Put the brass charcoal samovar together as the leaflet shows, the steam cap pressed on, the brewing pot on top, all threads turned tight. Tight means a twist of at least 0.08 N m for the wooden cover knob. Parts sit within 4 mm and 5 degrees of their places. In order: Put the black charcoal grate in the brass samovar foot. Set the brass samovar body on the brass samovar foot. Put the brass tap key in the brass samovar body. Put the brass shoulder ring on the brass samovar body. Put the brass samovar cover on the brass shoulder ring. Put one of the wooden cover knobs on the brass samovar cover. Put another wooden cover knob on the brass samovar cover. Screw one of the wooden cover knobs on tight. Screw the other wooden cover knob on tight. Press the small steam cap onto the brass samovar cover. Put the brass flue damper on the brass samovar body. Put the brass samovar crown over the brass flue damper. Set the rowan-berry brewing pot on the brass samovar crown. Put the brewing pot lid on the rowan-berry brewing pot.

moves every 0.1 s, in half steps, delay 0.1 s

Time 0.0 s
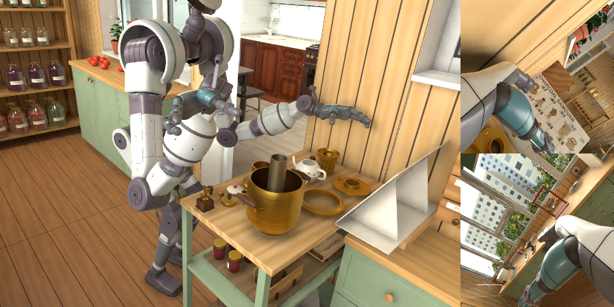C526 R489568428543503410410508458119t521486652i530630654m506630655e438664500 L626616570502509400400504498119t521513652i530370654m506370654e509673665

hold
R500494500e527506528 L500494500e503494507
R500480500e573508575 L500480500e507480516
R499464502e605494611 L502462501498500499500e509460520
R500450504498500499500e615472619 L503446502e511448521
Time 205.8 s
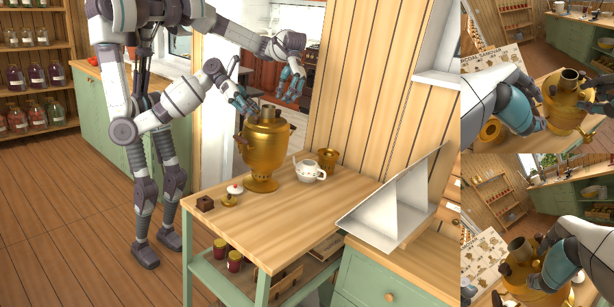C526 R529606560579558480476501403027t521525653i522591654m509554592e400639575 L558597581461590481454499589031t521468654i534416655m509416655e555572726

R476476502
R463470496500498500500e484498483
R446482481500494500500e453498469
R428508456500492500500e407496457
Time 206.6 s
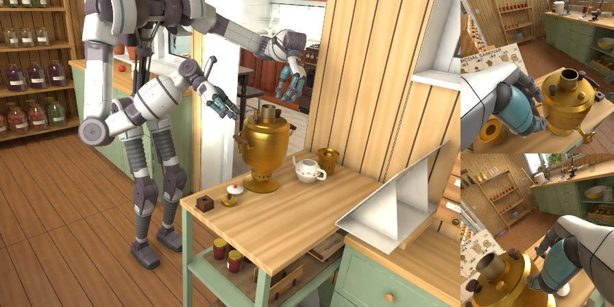C526 R505609547580558488485501401028t521525653i522591654m509555593e368635562 L558597581461590481454499589031t521468654i534416655m509416655e555572726

R461564441500488500500e388464464
R474574442500488500500e407464469
R487584445500490500500e424468475
R497590444498490499500e443472479
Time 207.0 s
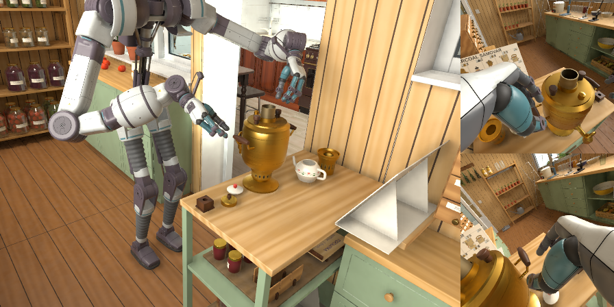C526 R499624535581559495494501400028t521525653i522591654m509555593e348628556 L558597581461590481454499589031t521468654i534416655m509416655e555573726

R502592443498490499500e457474483
R503598445500488500500e465480484
R503596445501488498500e476482485
R503596445500488500500e485486486
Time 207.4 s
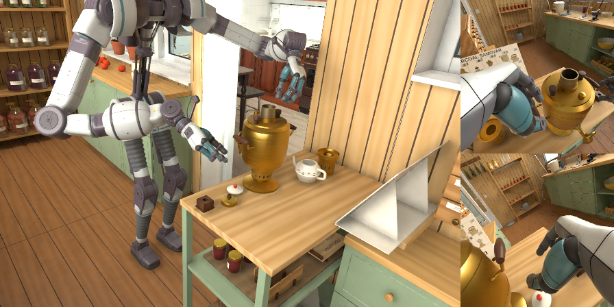C526 R500644524581558502502501400028t521525653i522591654m509555593e341623552 L558597581461590481454499589031t521468654i534416655m509416655e555572726

R505592447500490500500e494490487
R504590448500490500500e502494489
R503576457500492500500e504496493
R503550469500494500500
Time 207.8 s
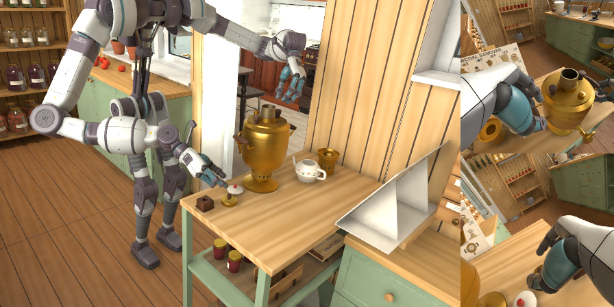C526 R500661514581558508509501400028t521525653i522591654m509555593e340621550 L558597581461590481454499589031t521468654i534416655m509416655e555572726

R502530485
hold
hold
R501498498
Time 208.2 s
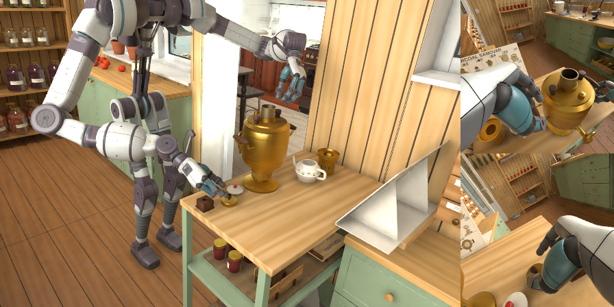C526 R500665512581558509511501401028t521525653i522591654m509555593e341622549 L558597581461590481454499589031t521468654i534416655m509416655e555572726

hold
hold
R511514502t500501500i500499500
R518528504t500504500i500496500
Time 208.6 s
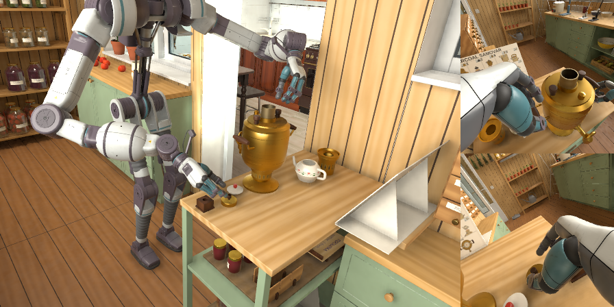C526 R501666512581558509511501401027t521525653i522591654m509555593e342622550 L558597581461590481454499589031t521468654i534416655m509416655e555572726

R521532504
R518526502t500504500i501496500
R512518500t500503500i501496500
R508514502t500503500i501496500
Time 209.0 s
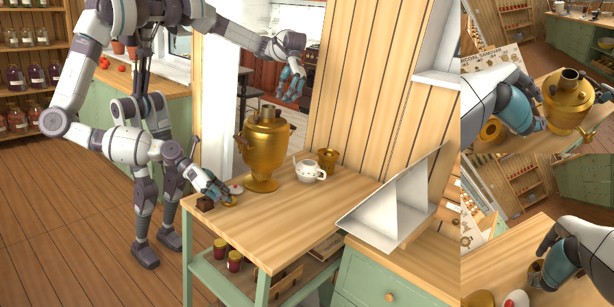C526 R505672512581558509511501401021t522529653i523587654m509555593e346625553 L558597581461590481454499589031t521468654i534416655m509416655e555572726

Rt500503500i500496500e504502498
Rt500503500i500496500
Rt500503500i500496500
Rt499504500i500496500
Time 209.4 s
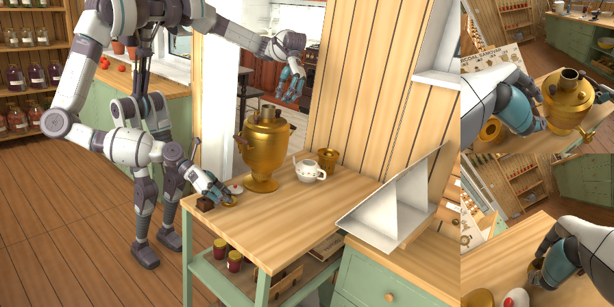C526 R505672512581558509510501401015t522533653i523582655m509555593e347626553 L558597581461590481454499589031t521468654i534416655m509416655e556572726

Rt499504500i500496500
Rt499504500i500496500
Rt500504500i501496500
Rt500504500i500496500
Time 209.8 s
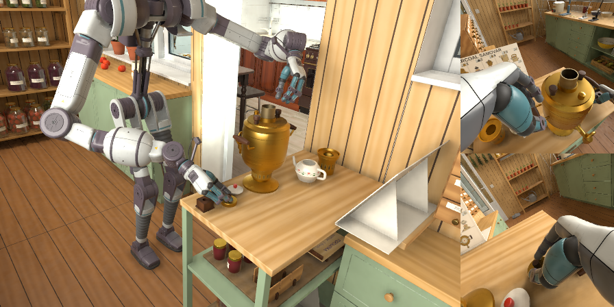C526 R505672512581558509511501401008t521537653i524577655m509555593e347626552 L558597581461590481454499589031t521468654i534416655m509416655e556572726

Rt500504500i500496500
Rt500504500i500496500
Rt500504500i501496500
Rt500502499i500498499
Rt500507498i501493498m500500497
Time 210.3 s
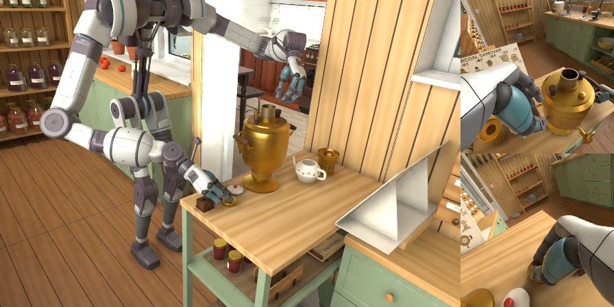C526 R505672512581558509510501401003t522541653i524574655m509555593e347626552 L558597581461590481454499589031t521468654i534416655m509416655e556572726

Rt501512496i502488496m500499496
Rt501513496i502487496
Rt501514496i502487496m500500496
Rm500500496
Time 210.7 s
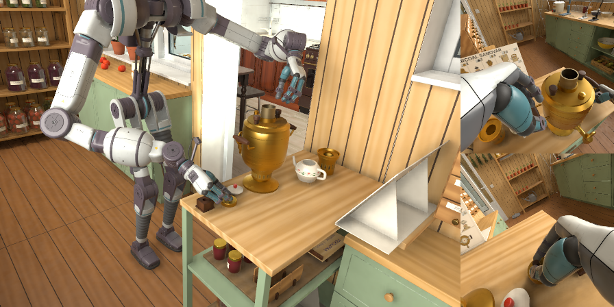C526 R505672512581558509510501401001t522542653i524572655m509554589e347626552 L558597581461590481454499589031t521468654i534416655m509416655e556572726

R500498500m500500496
R500486500t501513496m500500496
R500470500
R502444501m500500496
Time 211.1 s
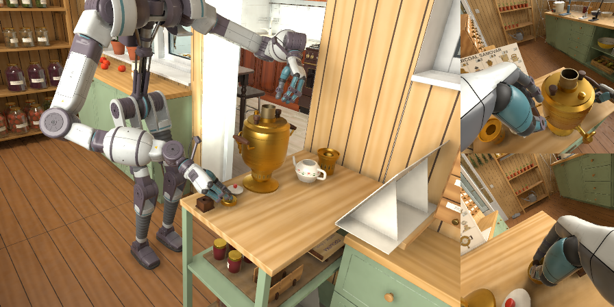C526 R505670512581558509510501401001t521542653i524572655m509554584e346625552 L558597581461590481454499589031t521468654i534416655m509416655e556572726

R502422504e491474464
R504402505t502513496m500500496e494468456
R506392506e498466454
R507386507e503468457
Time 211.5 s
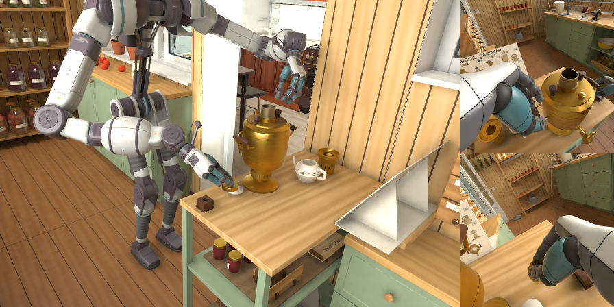C526 R506651513581558509510501401001t521542653i524572655m509554580e345619544 L558597581461590481454499589031t521468654i534416655m509416655e555572726

R508386510t503512496m500501499e507468458
R506386509e512470458
R506386509e516472458
R507386507e521472459
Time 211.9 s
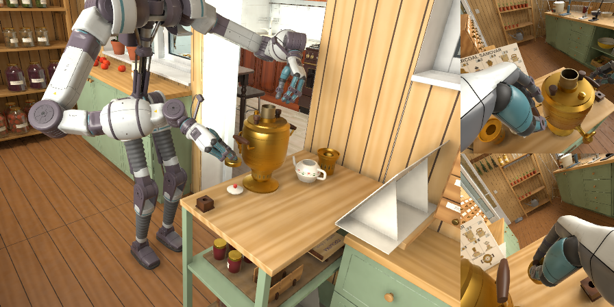C526 R507627515581558509510501401001t521542652i524572655m509555579e347614536 L558597581461590481454499589031t521468654i534416655m509416655e555572726

R509384508e526470457
R509386508e531472460
R508390510e537474462
R514398516e546480467
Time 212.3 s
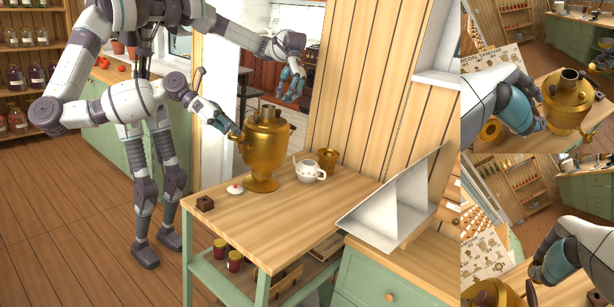C526 R509603517581558509510501401001t521542652i524572655m509555579e354608528 L558597581461590481454499589031t521468654i534416655m509416655e555572726

R521410522e558488474
R533424534e571500483
R542440547e583508494
R553460558e595518506
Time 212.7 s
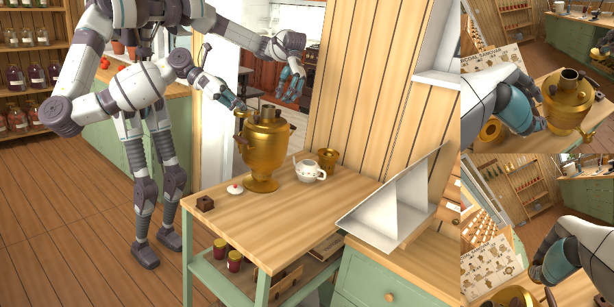C526 R515587523581558509511501401001t521542652i524572655m509555579e368607524 L558597581461590481454498589031t521468654i534416655m509416655e555572726

R562474568e603522516
R570490578e606528525
R574496583e607526535
R571502579e598522539
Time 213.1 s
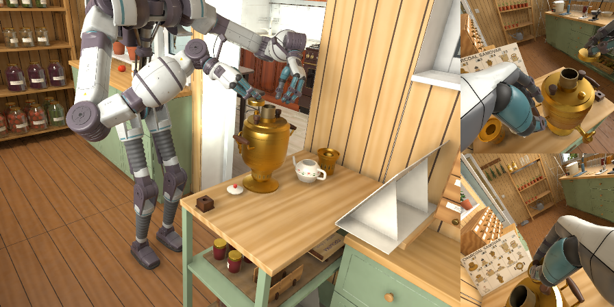C526 R529584539581558509511501401001t521542652i524572655m509555579e390612529 L558597581461590481454499589031t521468654i534416655m509416655e556572726

R562508571e580520537
R538522545
R515526518
R500518500
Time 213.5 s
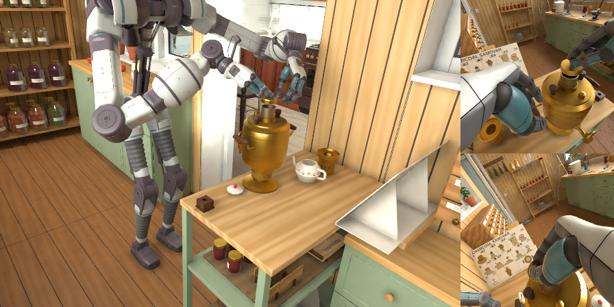C526 R538587549581558509510501401001t521542652i524572655m509555579e401616535 L558597581461590481454499589031t521468654i534416655m509416655e556572726

hold
hold
R501502503
R502502501
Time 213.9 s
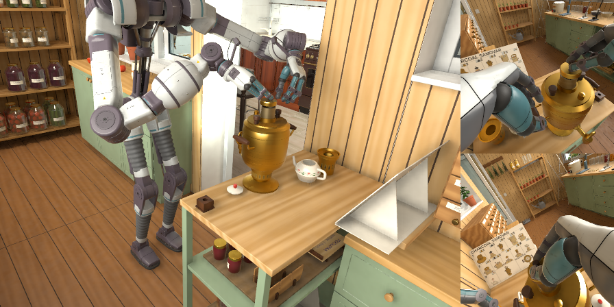C526 R538588549581558509511501401001t521542652i524572655m509555579e400616535 L558597581461590481454499589031t521468654i534416655m509416655e555572726

R502506501
R503512499
R502518501
R500518500
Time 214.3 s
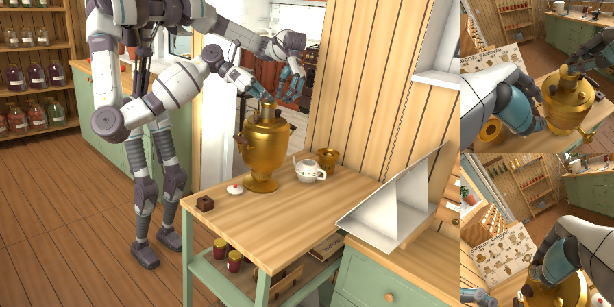C526 R539590549581558509511501401001t521542652i524572655m509555579e399617536 L558597581461590481454499589031t521468654i534416655m509416655e555572726

R500516500
R501512498e490500496
R501510498
R498506499
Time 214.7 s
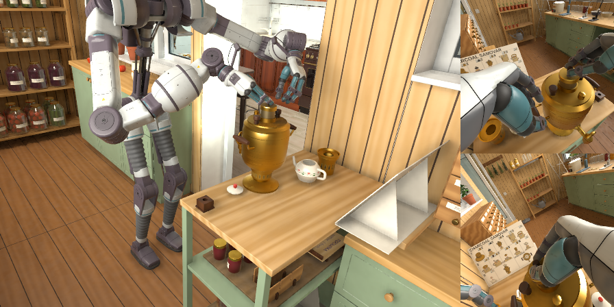C526 R539593549581558509511501401001t522542652i524572655m509555579e398618536 L558597581461590481454499589031t521468654i534416655m509416655e555572726

hold
hold
hold
Rt501506499i501493498 L505506503497494501500t500502500i500498500m500498500
Rt500499500i500499500 L511514505495488501500t500506500i500494500m500494500
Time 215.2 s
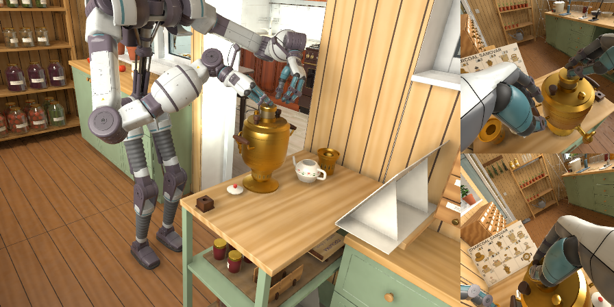C526 R538593549581558509511501401001t522542652i524572655m509555579e397618536 L558597581461590481454499589031t521468654i534416655m509416655e555572727

Ri500501500 L520528510493480500500t500509500i500491500m500491500
L529540513492470502500t500511500i500489500m500489500
Rt500499500i500501500 L533546515489466503500t500511500i500489500m500489500
R503502499i500501500 L533548515486464503500t500512500i500489500m500489500
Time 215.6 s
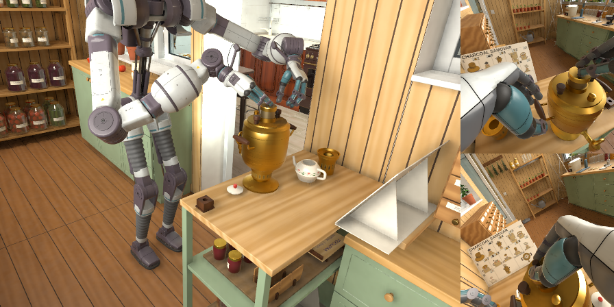C526 R538593549581558509511501401004t523541653i524574655m509555579e397618536 L563603583464588470439502579052t521478654i534406655m509405655e551574734

Rt499494500i499505500m500500501 L533550515487462502500t500512500i500489500m500489500
R500500500t499491500i499509499m500500502 L534550514487462502500t500512500i500489500m500489500
R494490499t498490500i499507499m500499509 L532550513487462502500t500511500i500489500m500489500
R482480498t498491501m500499506 L532552513487462502500t500511500i500489500m500489500
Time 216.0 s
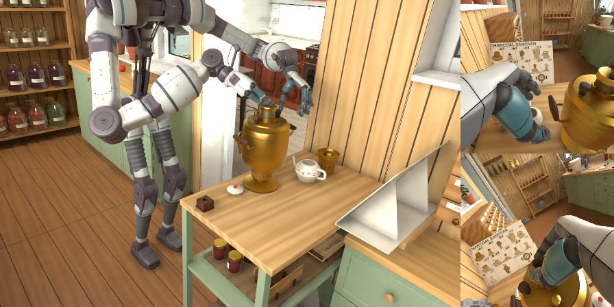C526 R538593549581558509511501401013t522535653i523580655m509555580e397618536 L570613585472584453421507560080t521492654i534392655m509392655e545580741

R466472502498502499500t499498501i500501501m500497506 L532552513487462502500t500511500i500489500m500489500
R450478509500504500500t500502501m500498505e478500494 L532552513487462502500t500511500i500490500m500489500
R430506523500510500500t500505500e463514508 L531550514487462502500t500509499m500491499
R419534533499516502500i500499500e447528526 L531552514487462502500i500495500
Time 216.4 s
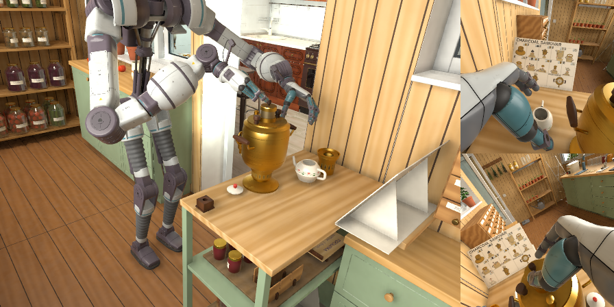C526 R530589550581558507509500400016t521531654i523583655m509552589e392618536 L577624587485579440407510536109t521507654i534377655m509378655e535593742

R419556533499520502500m500501502e438536540 L532552513487460502500
R427562523500520500500e436532540 L531550510488460500500
R442580507500520500500m500501502e435530538 L529554511490462501500
R456588492500520500500m500501502e437524534 L531554510489462503500
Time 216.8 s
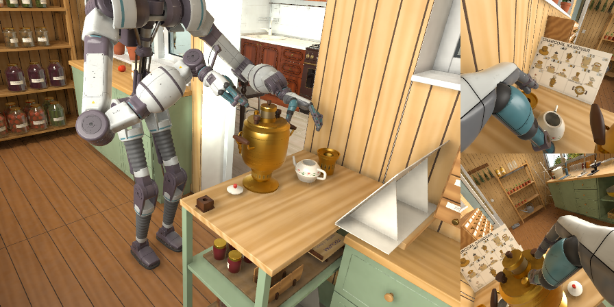C526 R514600555581558496495500400014t521534653i523583655m509553591e378625543 L585634590501573431401510510116t521510653i534374655m509374654e522610738

R469598478500520500500e442518533 L533552508487460502500
R476600471500520500500e449514530 L533552508487460502500
R478604468499520502500e454514528 L531554510487460502500e425570442
R478604468499520502500e461514530 L531552510487460502500
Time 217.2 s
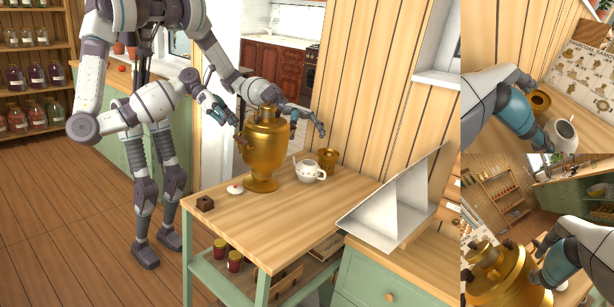C526 R507620550580558485481500402014t521534653i523583655m509554593e367628549 L592644591518567428402507482116t521510653i534374655m509374654e507625729

R478604468500520500500e465514530 L530552509490460501500
R479602469500520500500e472512530 L530550509490462501500
R479598469500518500500e481512528 L531548507489462503500
R480590471500516500500e486512527 L529546506489464503500
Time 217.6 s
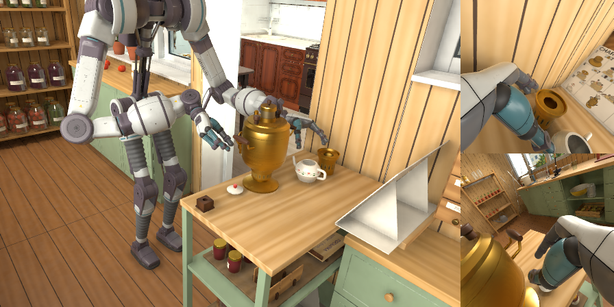C526 R503641543577558473468500405014t521534653i523582655m509554593e361631555 L600654594536561430410503456116t521510653i534374655m509374654e494635715

R486570477500514500500e492510521 L521538504493472500500
R492542486500510500500 L515522502496482500500
R497518493 L506510501497490501500
R497508501
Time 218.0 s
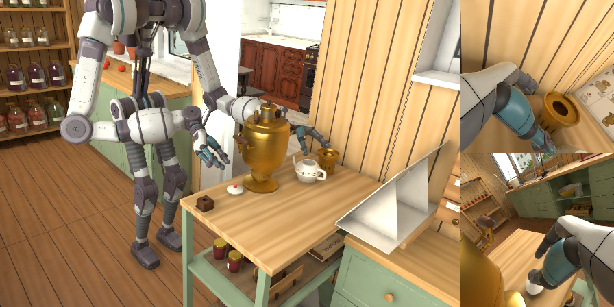C526 R500654538575558467460500408014t521534653i523582655m509554593e360632559 L604660595547558433419500442116t521510653i534374655m509374654e488639706

hold
hold
L513510482501500498500t501498500m500503500
L527518467t501494500i500503499m500506500
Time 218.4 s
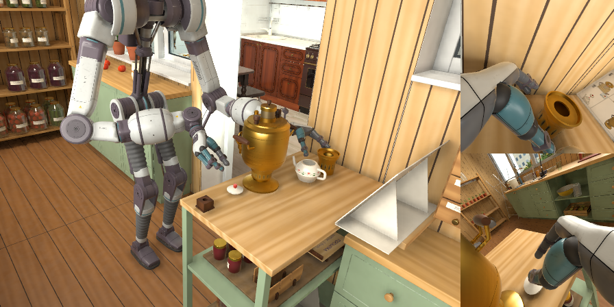C526 R500654538575558467460500408014t521534653i523582655m509554593e360632559 L604660595548558434419499441116t521510653i534374655m509374654e488639705

L532522459t500491500i500507499m500509500
L531522458t500490500i500509499m500510500
L526520462t500495500i500509500m500506500
L523516470t500495500i500505500m500505500e519496465
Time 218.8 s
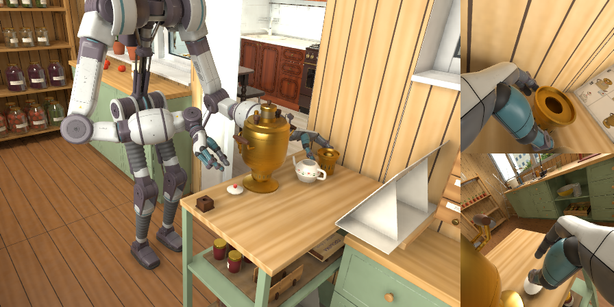C526 R500654538574558467460500409014t521534653i523582655m509554593e360632559 L611665586548558434419500441096t521499653i534383654m509384654e492639694

L516512477m500502500e516496477
L511508486t500489500i499505500m500505500
Lt500498500i500502500m500501500
Lt500501500
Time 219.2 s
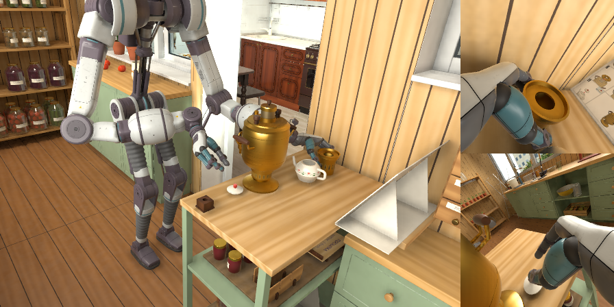C526 R500654538574558467460500409014t521534653i523582655m509554593e360632559 L614667582548558434419500441083t522492653i533389654m509389654e494638691

hold
hold
Lt500498500i500503500m500502500
Lt500494500i500506500m500506500
Lt500491500i500509500m500509500
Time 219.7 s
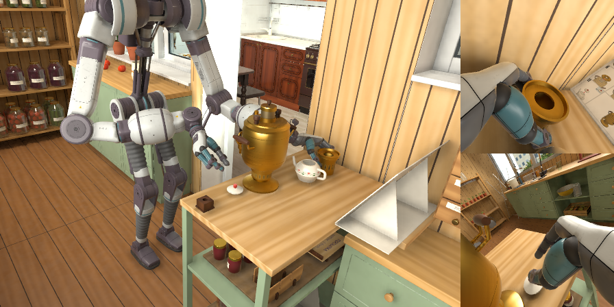C526 R500654538575558467460500408014t521534653i523582655m509554593e360632559 L614667582548558434419500441084t521494653i534390654m509389654e494638691

Lt500489500i500511500m500510500
Lt500489500i500511500m500511500
Lt500501500i500500501m500500501
Lt500491500i499502500m500503500
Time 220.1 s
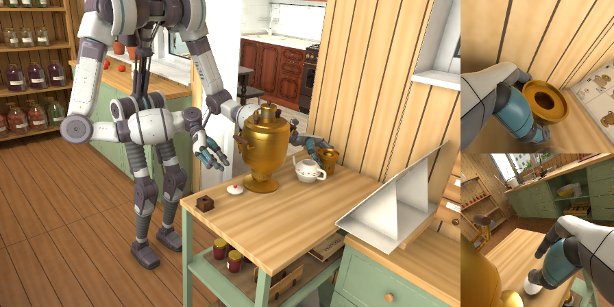C526 R500654538575558467460500408014t521534653i523582655m509554593e360632559 L614667582548558434419500441071t521489653i534399655m509397655e494638691

Lt501481498i499506499m500506498
Lt501475497i499511498m499510497
Li499510499
Lt501475497i499513499m499513498
Lm500513498
hold
L500498500
L500488500
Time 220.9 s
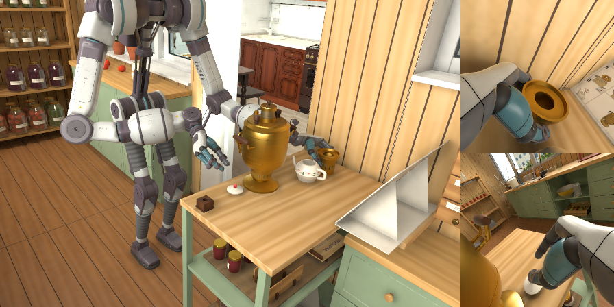C526 R500654538575558467460500408014t521534653i523582655m509554593e360632559 L614667582548558434419500441067t521486653i533400654m509398654e494638691

L498472499
L493446496500502500500
L485426493500504500500e512494515
L472410488500508500500e515492521
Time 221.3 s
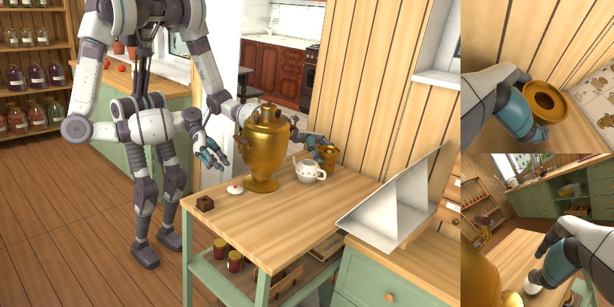C526 R500654538575558467460500408014t521534653i523582655m509554593e360632559 L613660581548558434419500442067t521486653i533400654m509398654e495638692

L461402483500512500500e515492521
L455400482500514500500e515494518
L454398479500514500500e518492513
L454400479500514500500e522490506
